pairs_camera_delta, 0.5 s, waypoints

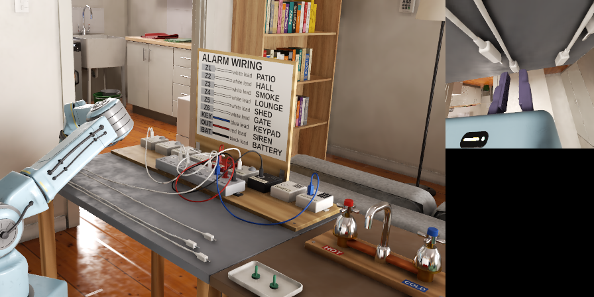R -534 32 1731, -39 72 58, -70 18 -69, 17. Base. Camera 1344, 4 -96 -28

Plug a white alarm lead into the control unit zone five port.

position x=-1 y=+17 z=+6 rotation rx=+0.0 ry=-0.4 rz=-0.1 | base forward=+0 left=+0 turn_left=+0.0
